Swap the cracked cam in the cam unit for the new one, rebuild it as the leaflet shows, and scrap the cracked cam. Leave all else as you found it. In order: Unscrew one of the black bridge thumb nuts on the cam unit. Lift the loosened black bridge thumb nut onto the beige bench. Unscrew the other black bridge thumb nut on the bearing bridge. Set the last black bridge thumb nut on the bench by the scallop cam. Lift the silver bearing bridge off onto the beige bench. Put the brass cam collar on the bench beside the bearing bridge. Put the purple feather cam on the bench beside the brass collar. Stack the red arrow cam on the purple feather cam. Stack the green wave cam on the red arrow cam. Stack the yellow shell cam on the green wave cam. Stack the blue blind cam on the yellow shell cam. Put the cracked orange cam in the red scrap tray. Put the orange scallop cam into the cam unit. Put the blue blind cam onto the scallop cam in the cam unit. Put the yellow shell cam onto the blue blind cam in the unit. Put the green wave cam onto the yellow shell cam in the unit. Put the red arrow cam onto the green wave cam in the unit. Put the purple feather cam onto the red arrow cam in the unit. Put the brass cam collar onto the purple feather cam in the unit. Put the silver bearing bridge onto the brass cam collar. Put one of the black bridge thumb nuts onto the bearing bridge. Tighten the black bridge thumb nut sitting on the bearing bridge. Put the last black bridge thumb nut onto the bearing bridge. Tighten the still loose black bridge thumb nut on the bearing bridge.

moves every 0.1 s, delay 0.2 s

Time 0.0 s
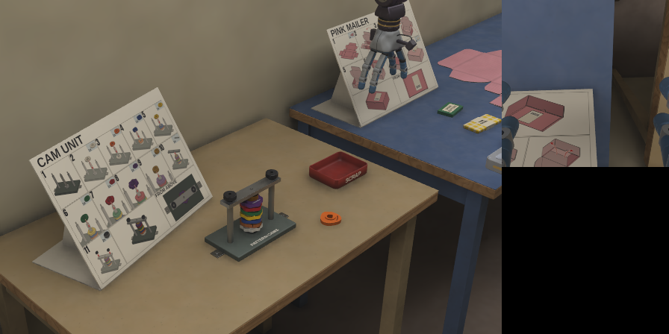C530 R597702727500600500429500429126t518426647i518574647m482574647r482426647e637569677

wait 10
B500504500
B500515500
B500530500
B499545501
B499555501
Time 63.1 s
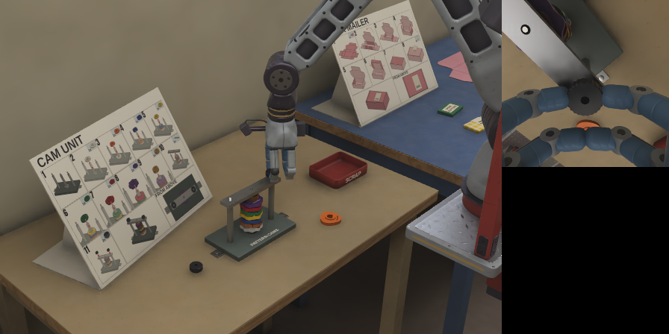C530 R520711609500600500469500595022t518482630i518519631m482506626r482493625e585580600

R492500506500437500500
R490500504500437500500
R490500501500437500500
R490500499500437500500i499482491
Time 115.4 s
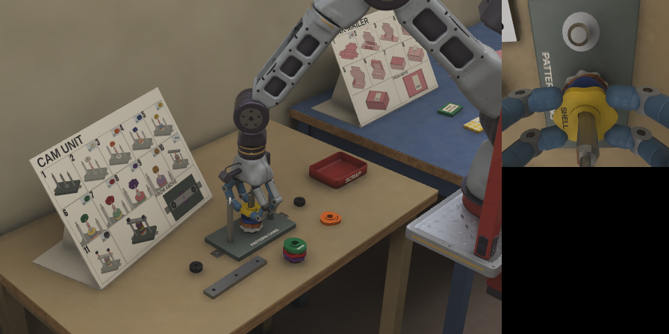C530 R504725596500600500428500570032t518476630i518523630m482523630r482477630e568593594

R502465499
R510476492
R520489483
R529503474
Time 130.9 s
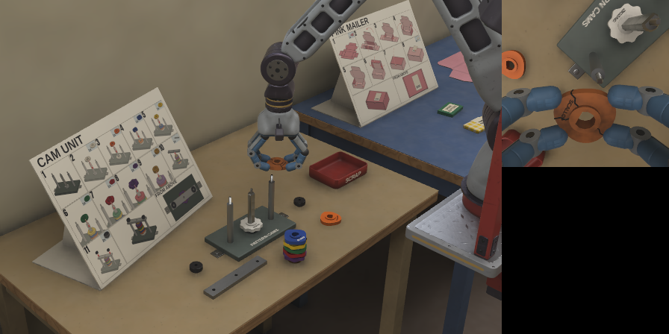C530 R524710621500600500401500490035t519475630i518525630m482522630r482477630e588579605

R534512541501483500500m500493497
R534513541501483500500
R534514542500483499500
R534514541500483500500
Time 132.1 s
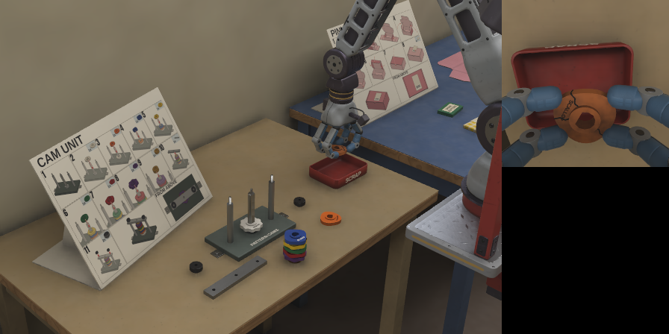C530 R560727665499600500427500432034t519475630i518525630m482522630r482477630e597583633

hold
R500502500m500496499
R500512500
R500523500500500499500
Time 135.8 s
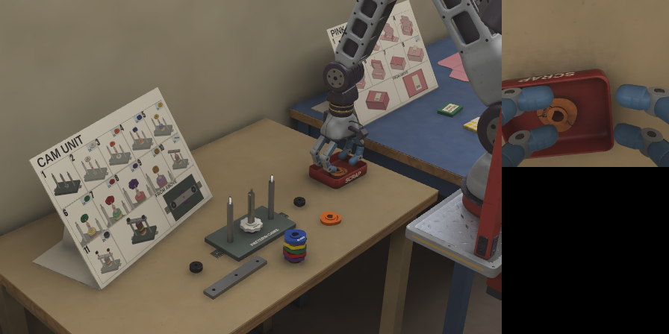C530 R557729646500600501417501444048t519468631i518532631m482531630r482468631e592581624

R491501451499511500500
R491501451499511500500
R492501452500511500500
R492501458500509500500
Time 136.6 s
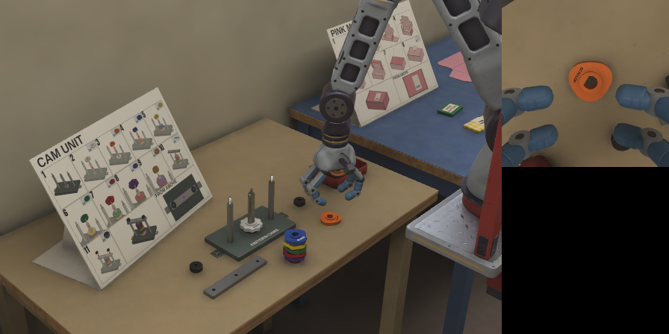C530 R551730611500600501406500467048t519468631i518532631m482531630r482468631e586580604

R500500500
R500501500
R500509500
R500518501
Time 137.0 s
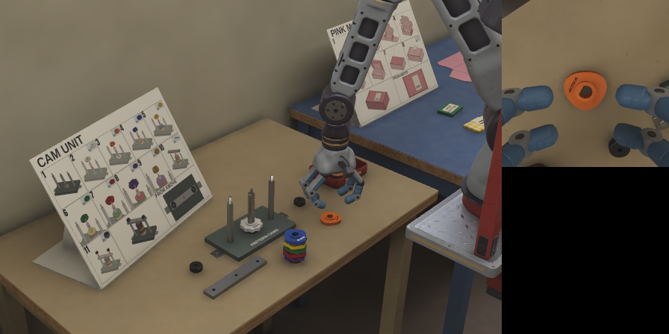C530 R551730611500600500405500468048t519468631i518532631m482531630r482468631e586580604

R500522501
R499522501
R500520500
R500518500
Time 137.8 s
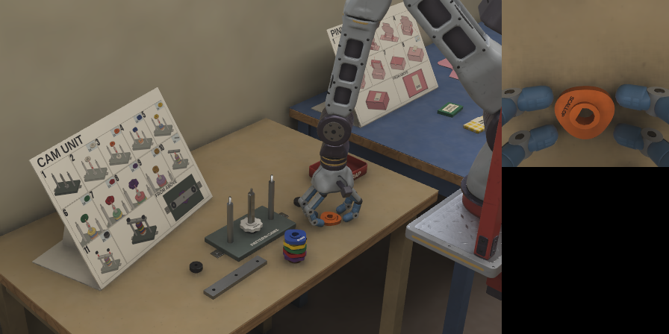C530 R550744611500600500405500468048t519468631i518532630m482531630r482468631e573590607

Rt500501500i500499501m500499501r500502501
Rt500505500i500495501m500495501r500506501
Rt500508500i500492501m500492501r500509501
Rt500511500i500489500m500489500r500511500
Rt500511500i500488500m500488500r500512500
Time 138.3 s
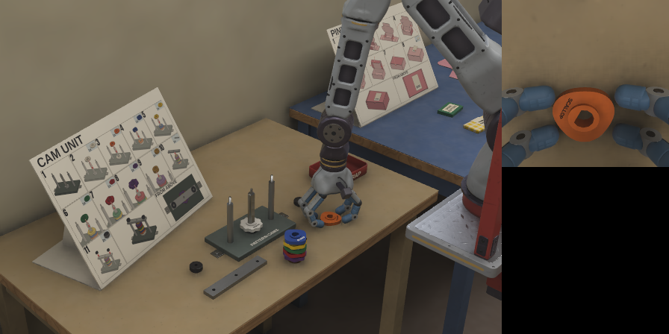C530 R550744611500600500405500468040t519472631i518528630m482528630r482472630e573590607

R501502500t500501500i500499500m500499500r500501500
Rt500499498i500496498m500495498r500504498
Rt500502496i500491495m500490495r500509495
Rt500505497i500488495m500488495r500512495
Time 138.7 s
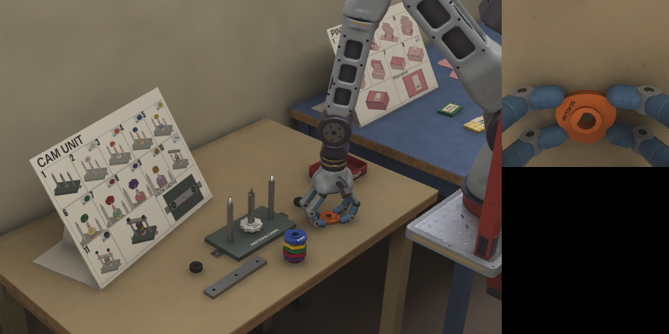C530 R550744611500600500405500468033t519475630i518524630m482525630r482475630e573590607

Rr500512495
hold
Ri500489496
hold
R501500500
R501494500
R500484500500501500500
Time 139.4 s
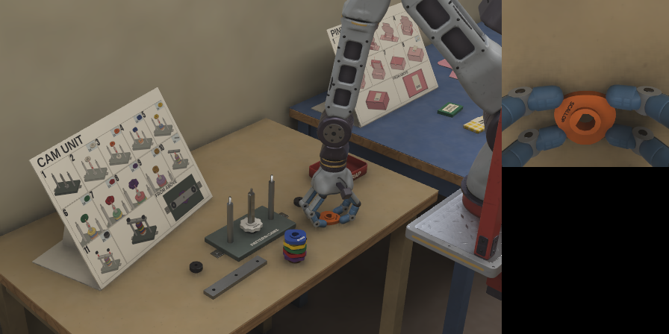C530 R550744611500600500405500468032t519476630i518523630m482524630r482475630e573590607

R498471499500505500500
R494461498500508500500
R487456495500511500500
R479455493500513500500
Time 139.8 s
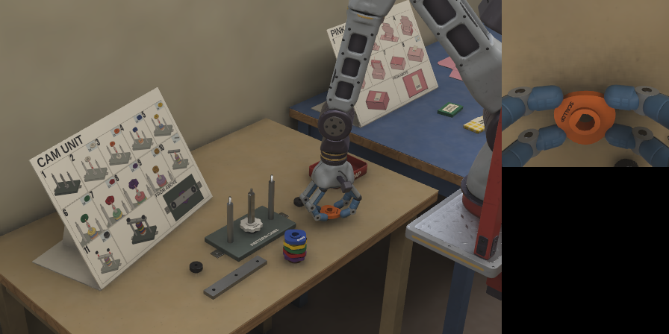C530 R550733611500600500404500473031t519476630i518523630m482524630r482475631e582582604

R471458490500513500500
R465463489500513500500
R460470487500513500500
R456475486500513500500
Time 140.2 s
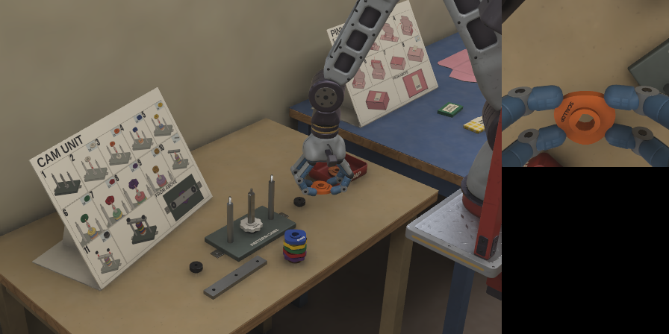C530 R541718608500600500401500489031t519476630i518523630m482524630r482475631e592576599

R453482485500512500500
R452487484499512500500
R452495484499513500500
R454501485500512500500
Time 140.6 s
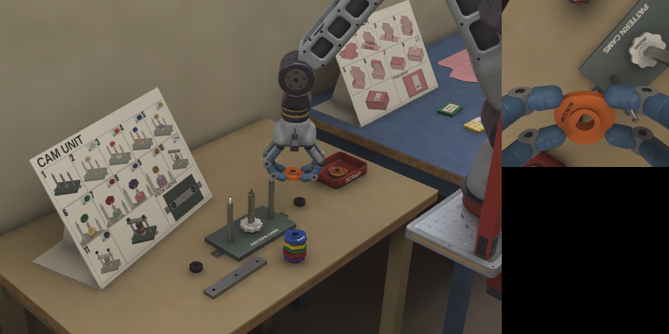C530 R522708602500600500400500507031t519476630i518523630m482524630r482475631e587579596

R465510488500510500500
R478513492500507501500
R490510497500504501500
R496504499
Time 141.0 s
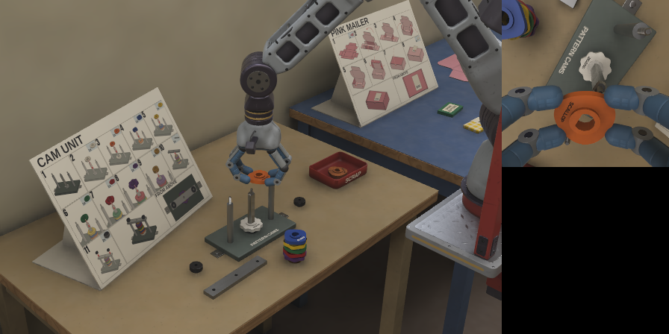C530 R505710596501600500403501524031t519476630i518523630m482524630r482475631e576586594

hold
hold
R501505499
R501509498
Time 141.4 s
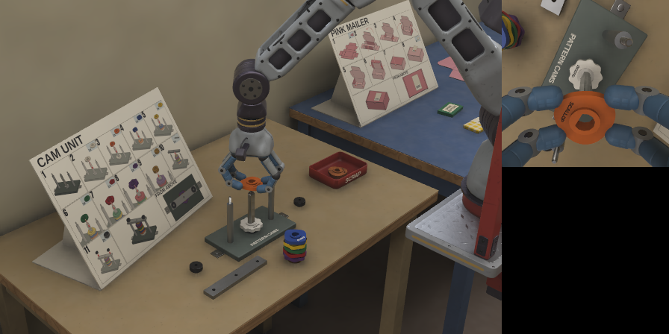C530 R504711596500600500403500525031t519476630i518523630m482524630r482475631e575587594

R500511498
R500510499
R500509500
R500507500
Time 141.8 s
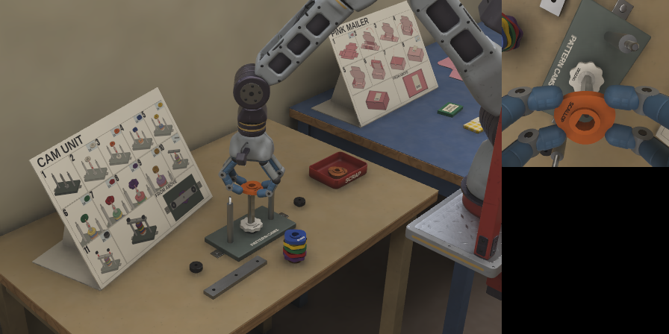C530 R504715595500600500403500525031t519476630i518523630m482524630r482475631e573588594

hold
hold
Rt499504498i500492496r500513493
hold
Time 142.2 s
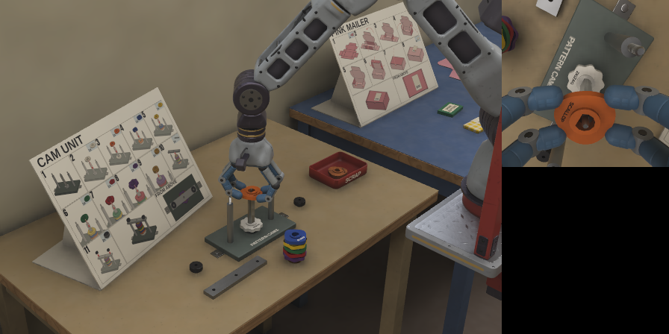C530 R504717595500600500403500525031t519476630i518523630m482524630r482475631e572589594

R501502500
R501510500
R501520500
R501528500
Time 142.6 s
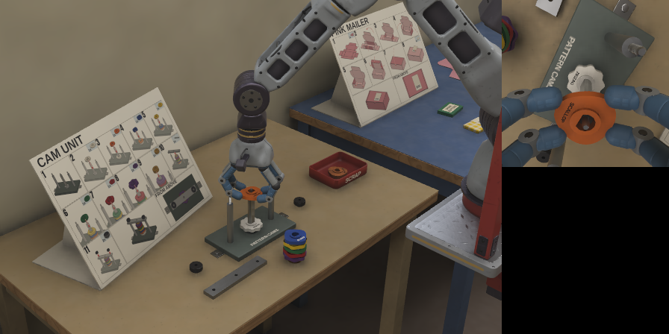C530 R504720595500600500403500525032t518475630i518523629m482523630r482476630e572590594

R501530500
R501528501
R501523501
R501516500
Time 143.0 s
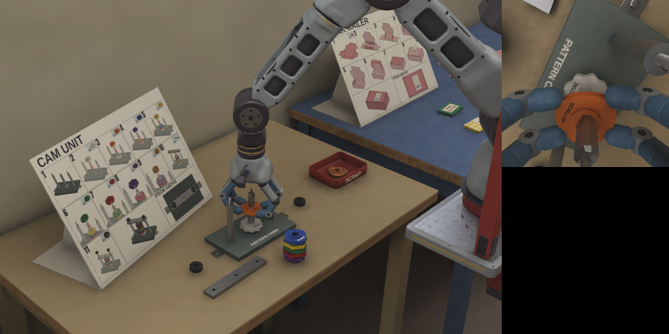C530 R504731595500600500403500525032t518475630i518523629m482524630r482476630e566595594

R501511500t500504499i500493498m500492497r500509496
Rt500501500i500498500m500497500r500503499
R501503500t500499500i500500501m500500501r500499500
Ri500501500m500501500
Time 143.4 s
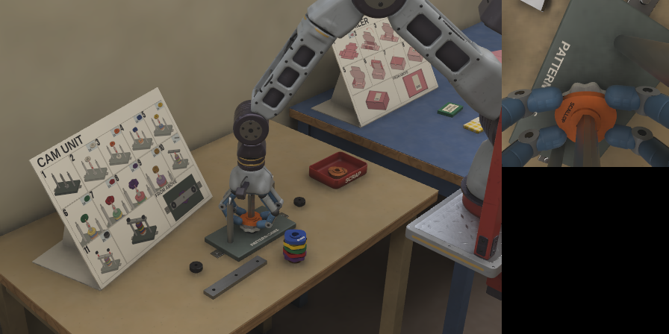C530 R504735595500600500403500525033t518475630i518524630m482524630r482476630e563598594

Rt500498500r500499500
Ri500500499m500501499r500499500
Rt500497500i500502499m500502499r500497500
Rt500496500i500503499m500504500r500496500
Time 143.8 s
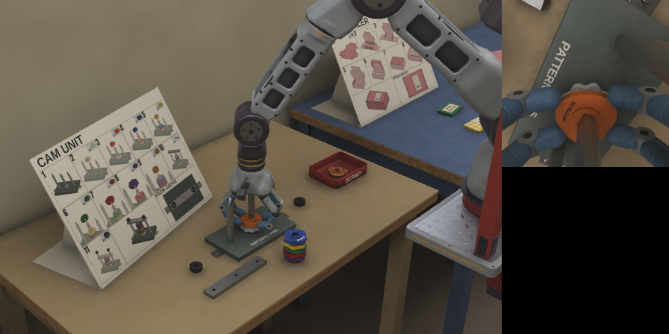C530 R504735595500600500403500525036t518473630i518525630m482526630r482474630e563598594

Ri500503499m500504500r500497500
Ri500503499m500502500
Ri500501500
Ri500501501
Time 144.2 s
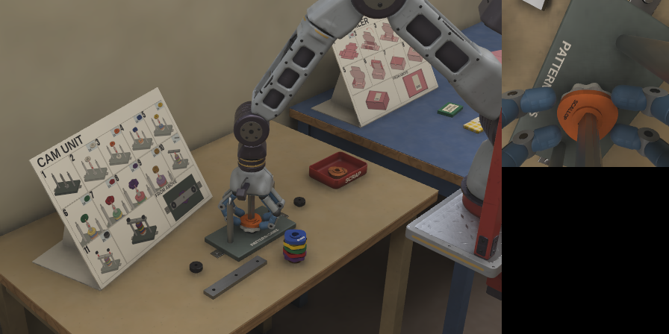C530 R504735595500600500403500525044t518470630i518529629m482529630r482471630e563598594

Ri500501501m500501500r500498500
Rt500499500i500502501m500502500r500497500
Ri500502501m500502501
Rm500502501
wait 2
R500488500r500500501
R500475500
R499464500
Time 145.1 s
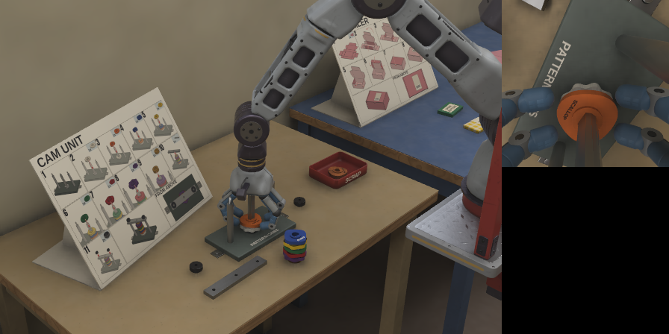C530 R504734595500600500403500525047t518469630i518531631m482532631r482468630e564597594

R499462500
R500460500
R501464499500501500500
R509474492500506500500
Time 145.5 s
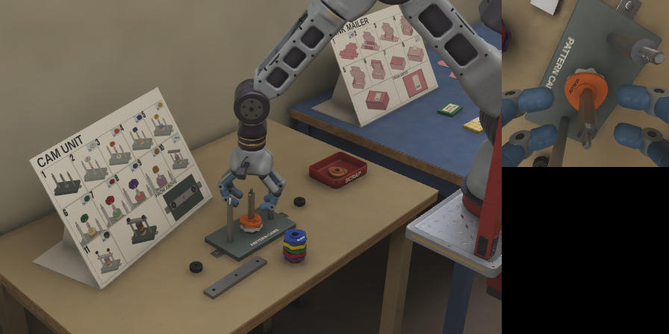C530 R504716595500600500403500525047t518468630i518531631m482532631r482468631e572589594

R518485483500512499500
R528497473500517499500
R534506467500521500500
R538512464500522500500
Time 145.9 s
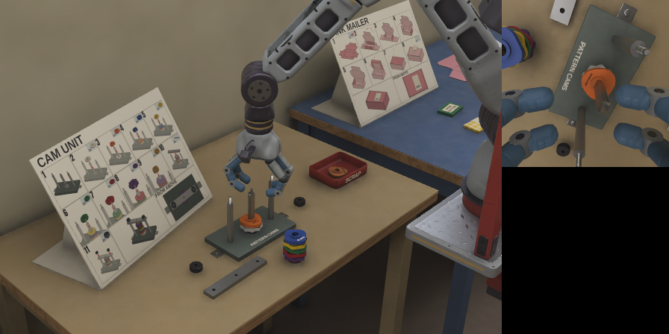C530 R513711587500600500410500543047t518468630i518531631m482532631r482468631e580583591

R536515466500522500500
R529518472500519500500
R521518480499515500500
R511512490499508499500
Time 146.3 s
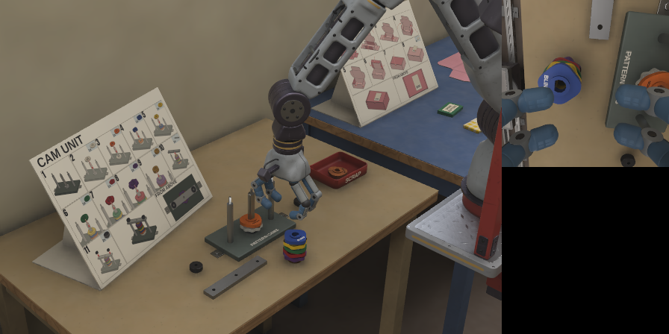C530 R525717575499600501424499565047t518468630i518531631m482532631r482468631e584581584

hold
hold
hold
R500511500500503500500
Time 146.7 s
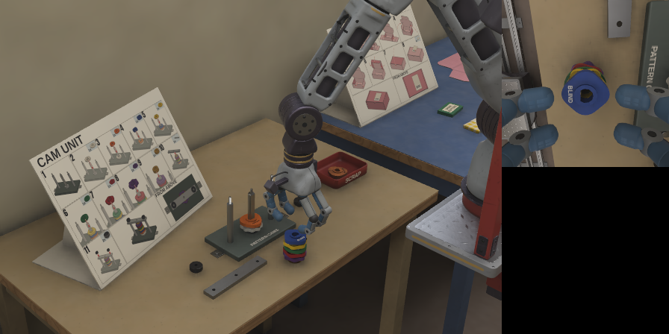C530 R528720573500600500429500570047t518468630i518531631m482532631r482468631e584581582

R500521500500506500500
R500524500
R499518500
R499513500
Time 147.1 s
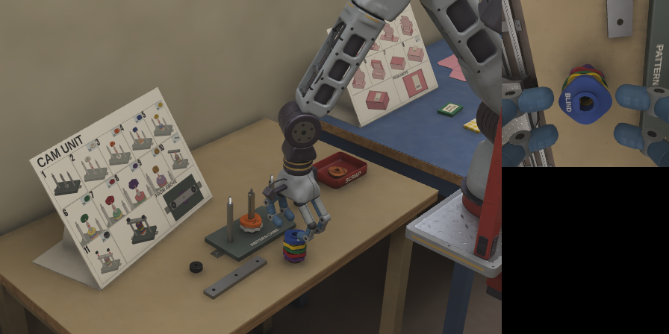C530 R528726573500600500433501574047t518468630i518531631m482532631r482468631e579585582

R500508500
R500504500
hold
R500500500
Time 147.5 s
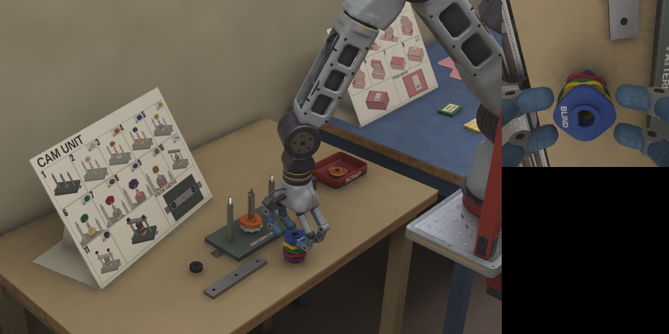C530 R527730573500600500433500574047t518468630i518531631m482532631r482468631e576587581

Rt500501501i500498500m500498500r500501500
Rt500504501i500495500m500495500r500505500
Rt500508500i500491500m500492500r500508500
Rt500510500i500489500m500490500r500511500
Rt500511500i500488500m500489500r500511500
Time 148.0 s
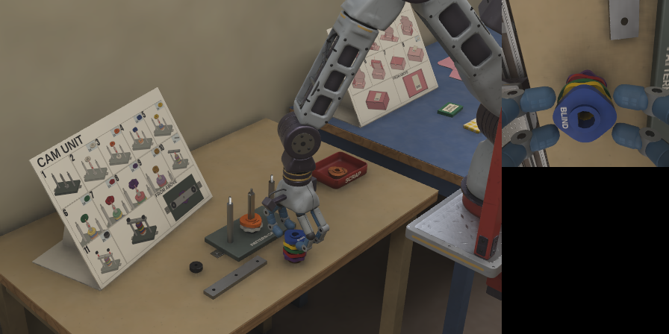C530 R527730573500600500433500574039t518472631i518527631m482528631r482472631e576587581

Rt500506500i500498500m500498500r500502500
Rt500498498i500497497m500496497r500503497
Rt500500497i500492495m500491495r500508495
Rt500503496i500488494m500487494r500512494
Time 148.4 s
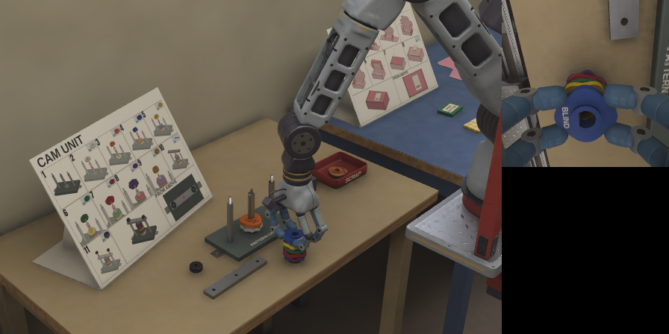C530 R527730573500600500433500574029t518478631i518523631m482524631r482477631e576587581

Rt500503498i500492497m500491497r500510496
Rt500502499i500495499m500495498r500508497
Ri500496499
hold
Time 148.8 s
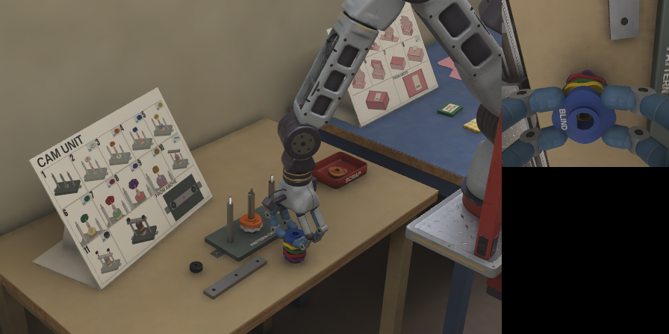C530 R527730573500600500433500574028t518477630i518520629m482521630r482477630e576587581

R500499500
R500492500
R499484502
R491477509
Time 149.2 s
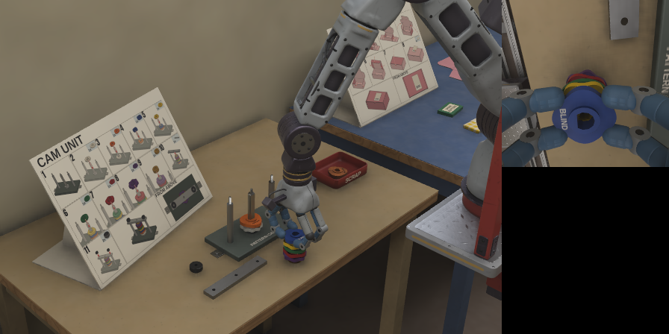C530 R527728573500600500433500574028t518477630i518521630m482522630r482477630e577586581

R482473518500499500500
R473472527500498500500
R467473532500497500500
R464477536
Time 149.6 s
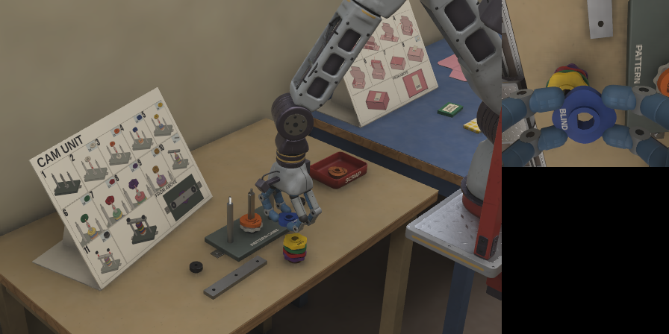C530 R519717581500600499431500573028t518477630i518521630m482522630r482477630e581583586

R465480535501498500500
R470490530501498500500
R478499521i500494498m500494498r500509497
R489503511i500494497m500493497r500510496
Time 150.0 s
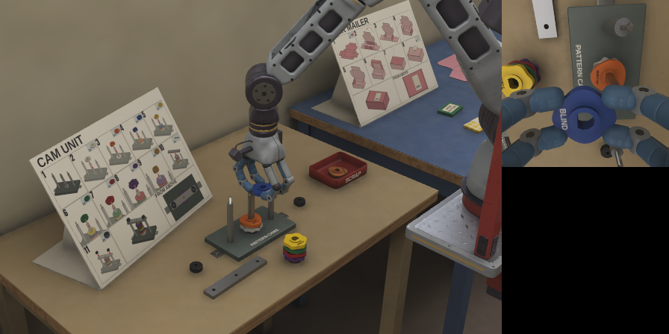C530 R506711594500600500429500570028t518477630i518521630m482522630r482477630e578585593

R496500504
hold
hold
R500506499
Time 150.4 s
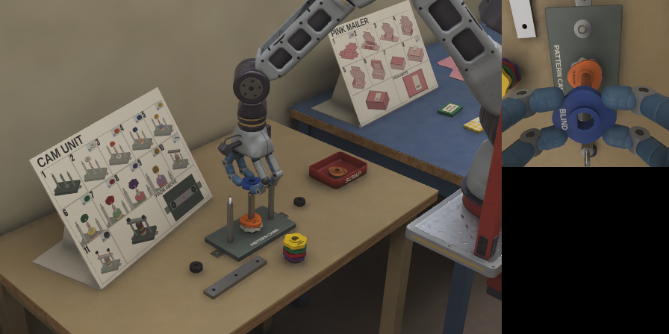C530 R504711596500600500429500570028t518477630i518520629m482522630r482477630e576587594

R500511499
R500513500500501500500
R500510500
R500509500
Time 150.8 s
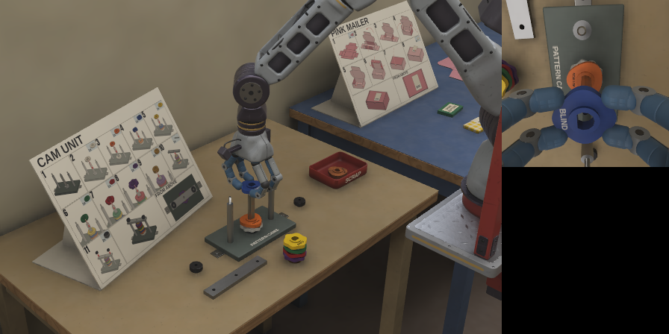C530 R504715596500600500429500571028t518477630i518520629m482522630r482477630e574588594

R501507500
R500505500
Rt500503499
Rt500504498i500492497m500492496r500511495
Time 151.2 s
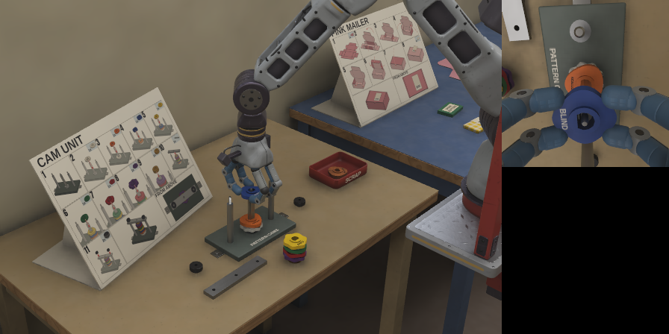C530 R504717596500600500430500571028t518477630i518521629m482522630r482477630e572589594

hold
R501502500
R501512500m500492497
R501524500
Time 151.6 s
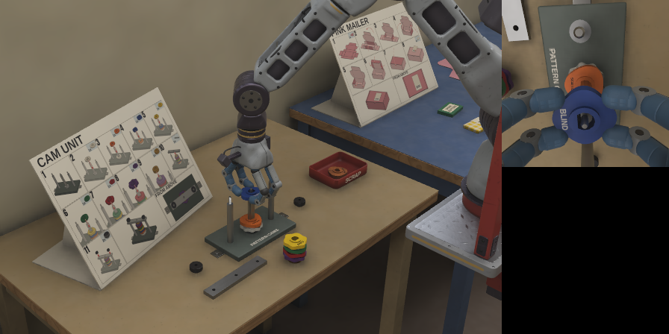C530 R504718596500600500430500571027t518477629i518521629m482522629r482477630e572590594

R501531500m500491497
R501531500
R501524500
R501515500t500502499i500494498m500493497r500508497
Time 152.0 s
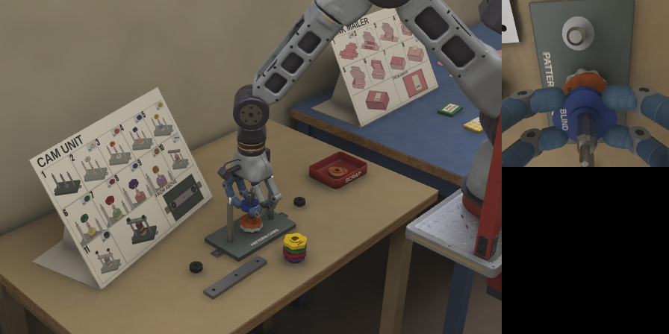C530 R504729596500600500430500571027t518477629i518521629m482522630r482477629e566595594

R501507500t500501499i500498499m500497499r500503499
Rt500499500i500500501m500501500r500500501
Ri500501500r500499500
Rt500499500
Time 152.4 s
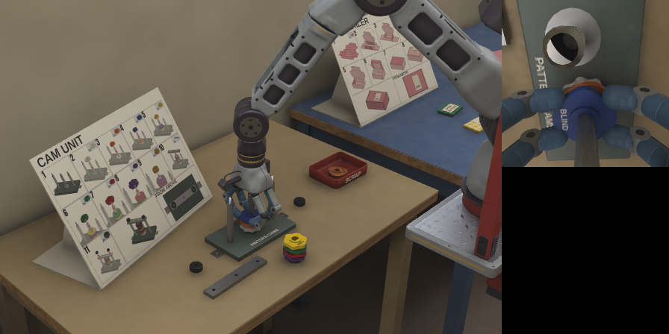C530 R504733596500600500430500571029t518477629i518522630m482523630r482477630e564597594

Rt500498500m500500499r500499500
Rt500496500i500502500m500502500r500497500
Rt500493500i500507500m500506500r500493500
Rt500495501i500508500m500508500
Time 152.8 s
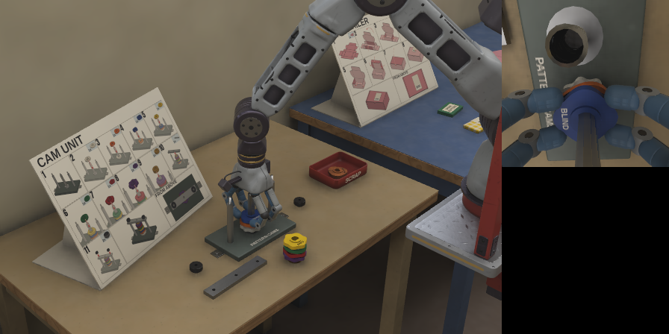C530 R504733596500600500430500571033t518475629i518523630m482524630r482475630e564597594

Ri500508500m500506500r500497500
Rt500500501i500503500m500502500
Ri500500501m500499501r500500501
hold
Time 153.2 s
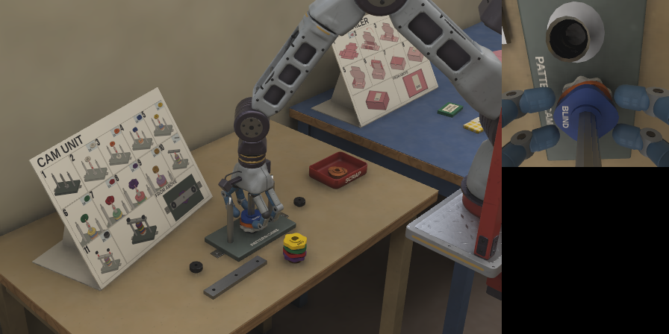C530 R504733596500600500430500571045t518470630i518531630m482530630r482470630e564597594

hold
Rt500498500i500501500m500502500r500499500
Rr500498500
hold
Rr500499500
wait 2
R500489500
R500477500
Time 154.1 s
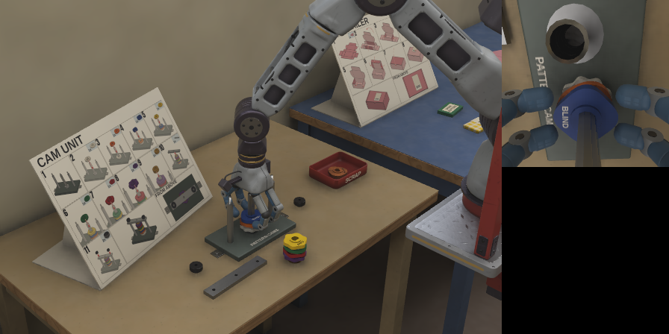C530 R504733596500600500430500571048t518468630i518532631m482532631r482468631e564597594

R500467500
R499466500
R500465500
R501468499
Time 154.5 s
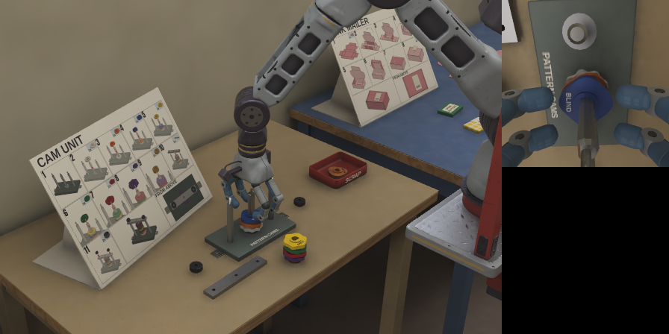C530 R504721596500600500430500571048t518468630i518532631m482532631r482468631e570591594

R509477491
R518489482
R528502472500499500500
R534511467
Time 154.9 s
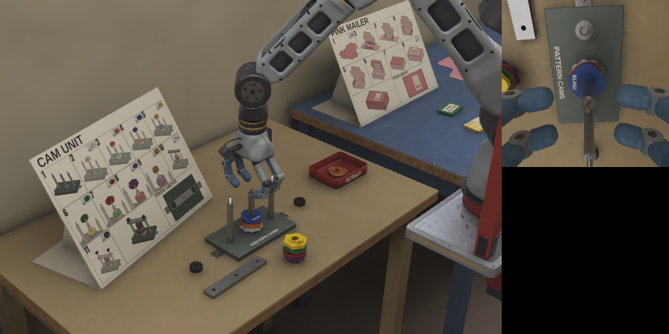C530 R506712594500600500430500571048t518468630i518532631m482532631r482468631e578585592

R536517465
R535519466
R529520471
R522518479
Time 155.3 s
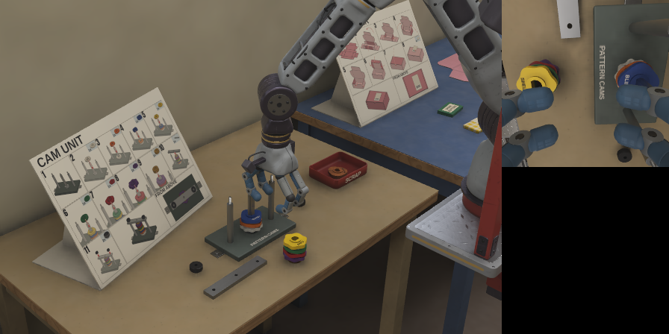C530 R520716580500600500429499570048t518468630i518532631m482532631r482468631e582582585

R512512489
hold
hold
hold
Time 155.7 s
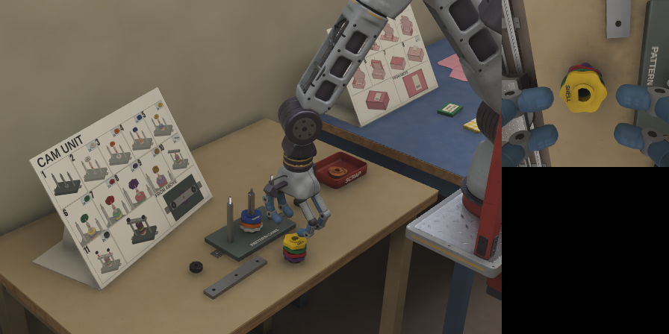C530 R528722573500600500429500570048t518468630i518532631m482532631r482468631e582583582

R500511500
R499521500500501500500
R499524500
R500518500500501500500
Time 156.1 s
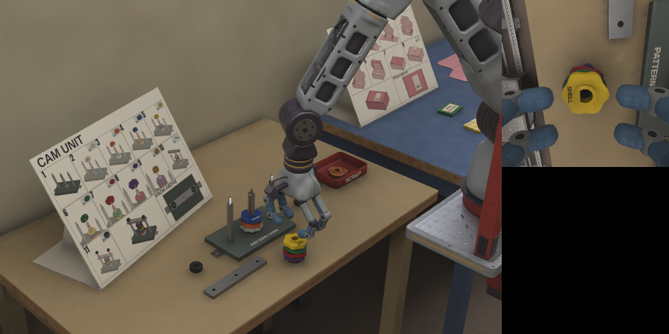C530 R527727573500600500429500571048t518468630i518532631m482532631r482468631e579585581

R500513500
R500508500
R500503500
R500501500
